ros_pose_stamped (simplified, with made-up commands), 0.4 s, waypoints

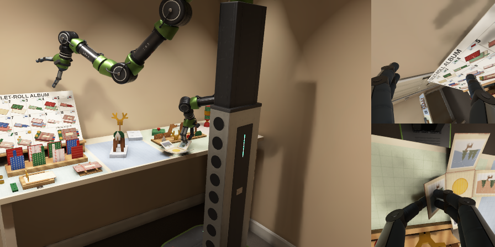R 305 -89 44, -1 21 -98, -5 98 21, 4, tips 0 -13 144, 12 9 145, -12 9 145. L 709 564 450, 74 40 -54, -47 -26 -84, 126, tips 0 75 145, 12 -74 147, -12 -74 147. Base. Camera -943 1130 641, 69 -67 -27, -69 -73 4
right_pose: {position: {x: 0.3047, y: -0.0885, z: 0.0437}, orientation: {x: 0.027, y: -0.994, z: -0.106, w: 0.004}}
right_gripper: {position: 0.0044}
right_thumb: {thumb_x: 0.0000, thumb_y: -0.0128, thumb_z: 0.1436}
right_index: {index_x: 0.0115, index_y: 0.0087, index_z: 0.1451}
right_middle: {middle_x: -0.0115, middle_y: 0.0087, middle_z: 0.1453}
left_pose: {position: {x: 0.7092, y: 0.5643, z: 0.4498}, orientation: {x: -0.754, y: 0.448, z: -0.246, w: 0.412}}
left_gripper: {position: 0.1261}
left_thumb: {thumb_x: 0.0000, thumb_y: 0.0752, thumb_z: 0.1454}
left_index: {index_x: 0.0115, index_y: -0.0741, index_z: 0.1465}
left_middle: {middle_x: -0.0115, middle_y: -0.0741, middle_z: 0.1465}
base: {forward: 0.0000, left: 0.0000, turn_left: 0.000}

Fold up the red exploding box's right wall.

right_pose: {position: {x: 0.3231, y: -0.0709, z: 0.0520}, orientation: {x: 0.129, y: -0.992, z: -0.008, w: 0.003}}
right_gripper: {position: 0.0000}
right_thumb: {thumb_x: 0.0000, thumb_y: -0.0091, thumb_z: 0.1420}
right_index: {index_x: 0.0115, index_y: 0.0057, index_z: 0.1438}
right_middle: {middle_x: -0.0115, middle_y: 0.0058, middle_z: 0.1441}
left_pose: {position: {x: 0.7094, y: 0.5644, z: 0.4498}, orientation: {x: -0.754, y: 0.448, z: -0.246, w: 0.412}}
base: {forward: 0.0000, left: 0.0001, turn_left: 0.000}
